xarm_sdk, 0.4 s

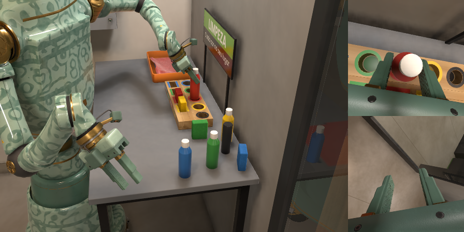R 511 -333 214, 64 0 -77, 77 -1 64, 41. L 438 413 135, 50 27 -82, 48 -88 1, 40. Base. Camera 824 -864 763, -30 80 -52, 94 35 0
right.set_servo_cartesian([511.5, -332.6, 214.2, 140.0, -0.1, 89.7])
right.set_gripper_position(318)
left.set_servo_cartesian([437.8, 412.7, 135.5, 179.6, -35.0, 29.1])
left.set_gripper_position(310)
base.move(0.0, 0.0, 0.0)

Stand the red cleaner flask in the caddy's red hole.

right.set_servo_cartesian([511.5, -332.7, 214.1, 140.0, -0.1, 89.7])
left.set_servo_cartesian([436.9, 412.1, 124.8, 179.6, -35.1, 29.1])
left.set_gripper_position(275)
